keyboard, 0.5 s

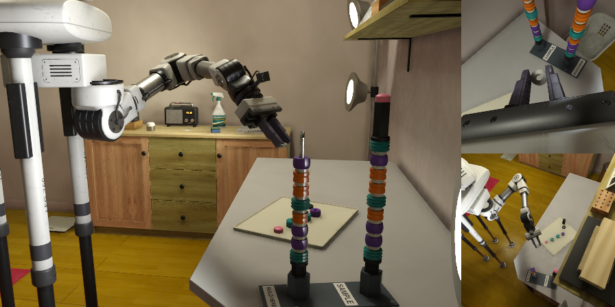R 120 189 1030, 54 68 -50, -68 0 -73, 25. Base. Camera 499, 0 21 98, 100 1 0

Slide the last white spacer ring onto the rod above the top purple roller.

> a7 r71 s99 e19 x25
